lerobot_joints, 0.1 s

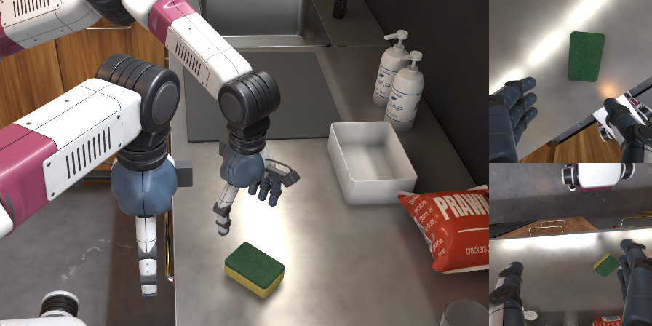R joints 150 42 57 111 129 85 145, 444 -204 261, 0 0 -100, 0 100 0, 126, tips 0 -75 145, 23 74 147, 0 74 147, -23 74 147. L joints 121 1 57 68 -53 -73 99, 598 -11 118, 1 0 -100, -70 -71 -1, 92, tips 0 55 145, 23 -54 147, 0 -54 147, -23 -54 146. Torso joints 207. Camera 485 -738 846, 11 76 -65, 99 -11 4
{"right_j1.pos": 150.3, "right_j2.pos": 41.9, "right_j3.pos": 56.6, "right_j4.pos": 110.9, "right_j5.pos": 128.5, "right_j6.pos": 85.1, "right_j7.pos": 145.3, "right_grip.pos": 100, "right_thumb_x.pos": 0.0, "right_thumb_y.pos": -75.3, "right_thumb_z.pos": 145.1, "right_index_x.pos": 23.0, "right_index_y.pos": 73.6, "right_index_z.pos": 146.7, "right_middle_x.pos": 0.0, "right_middle_y.pos": 73.6, "right_middle_z.pos": 146.7, "right_ring_x.pos": -23.0, "right_ring_y.pos": 73.6, "right_ring_z.pos": 146.7, "left_j1.pos": 120.9, "left_j2.pos": 1.3, "left_j3.pos": 57.3, "left_j4.pos": 67.8, "left_j5.pos": -53.2, "left_j6.pos": -73.1, "left_j7.pos": 98.9, "left_grip.pos": 73, "left_thumb_x.pos": 0.0, "left_thumb_y.pos": 55.4, "left_thumb_z.pos": 144.8, "left_index_x.pos": 23.0, "left_index_y.pos": -53.8, "left_index_z.pos": 146.6, "left_middle_x.pos": 0.0, "left_middle_y.pos": -53.9, "left_middle_z.pos": 146.8, "left_ring_x.pos": -23.0, "left_ring_y.pos": -53.7, "left_ring_z.pos": 146.3, "t1.pos": 207.3}

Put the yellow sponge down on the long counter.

{"right_j1.pos": 150.3, "right_j2.pos": 41.9, "right_j3.pos": 56.6, "right_j4.pos": 110.9, "right_j5.pos": 128.5, "right_j6.pos": 85.1, "right_j7.pos": 145.2, "right_grip.pos": 100, "right_thumb_x.pos": 0.0, "right_thumb_y.pos": -75.3, "right_thumb_z.pos": 145.1, "right_index_x.pos": 23.0, "right_index_y.pos": 73.6, "right_index_z.pos": 146.8, "right_middle_x.pos": 0.0, "right_middle_y.pos": 73.6, "right_middle_z.pos": 146.8, "right_ring_x.pos": -23.0, "right_ring_y.pos": 73.6, "right_ring_z.pos": 146.8, "left_j1.pos": 124.2, "left_j2.pos": 5.9, "left_j3.pos": 56.6, "left_j4.pos": 73.9, "left_j5.pos": -52.6, "left_j6.pos": -73.0, "left_j7.pos": 99.0, "left_grip.pos": 73, "left_thumb_x.pos": 0.0, "left_thumb_y.pos": 55.5, "left_thumb_z.pos": 144.5, "left_index_x.pos": 23.0, "left_index_y.pos": -54.2, "left_index_z.pos": 146.5, "left_middle_x.pos": 0.0, "left_middle_y.pos": -54.2, "left_middle_z.pos": 146.7, "left_ring_x.pos": -23.0, "left_ring_y.pos": -54.1, "left_ring_z.pos": 146.2, "t1.pos": 207.3}
